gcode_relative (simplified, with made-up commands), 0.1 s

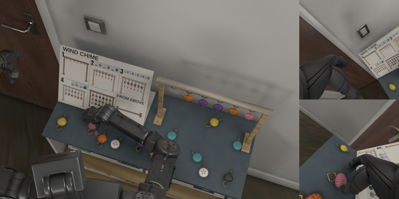R 489 98 803, 0 0 -100, 40 92 0, 43, tips 12 11 105, 20 67 105, 6 67 105, -8 34 55, -18 33 50. L 478 310 1237, 0 0 -100, -100 0 0, 81, tips 13 10 103, 18 -89 104, 3 -90 105, -11 -90 102, -24 -88 86. Base. Camera -169 -264 2455, 44 7 -90, 15 -99 0

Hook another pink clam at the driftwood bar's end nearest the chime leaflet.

T1 G91 G1 X0.0 Y-0.1 Z-1.1 A0.0 B0.0 C0.0 S46.5
T1 M100 (thumb) 0.0 -1.8 0.0
T1 M100 (index) 0.0 3.7 -0.1
T1 M100 (middle) 0.0 3.0 0.0
